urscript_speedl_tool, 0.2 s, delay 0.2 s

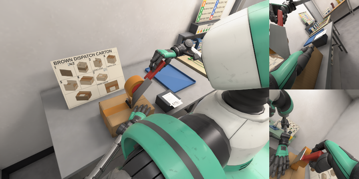R 128 386 593, -54 78 -32, -68 -63 -38, 16, tips 15 30 124, 24 60 125, 6 61 124, -10 43 56, -22 42 51. L 78 634 429, 12 95 30, -40 32 -86, 31, tips 56 -104 74, 27 -144 96, 4 -155 101, -18 -145 97, -40 -123 85. Base. Camera 692, 5 66 75, 100 -7 0

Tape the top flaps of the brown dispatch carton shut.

speedl(in_tool([-0.002, -0.129, -0.077, -0.17, 0.00, 0.00]), a=5) # right
rq_move(252) # right
set_thumb([0.000, 0.000, 0.000]) # right
set_index([0.000, 0.000, 0.000]) # right
set_middle([0.000, 0.000, 0.000]) # right
set_ring([0.000, 0.000, 0.000]) # right
set_little([0.000, 0.000, 0.000]) # right
speedl(in_tool([0.000, 0.000, 0.000, 0.00, 0.00, 0.00]), a=5) # left
rq_move(213) # left
set_thumb([0.000, 0.000, 0.000]) # left
set_index([-0.004, 0.005, 0.003]) # left
set_middle([0.000, 0.000, 0.000]) # left
set_ring([0.000, 0.000, 0.000]) # left
set_little([0.000, 0.000, 0.000]) # left
set_base([0.000, 0.000, 0.00])
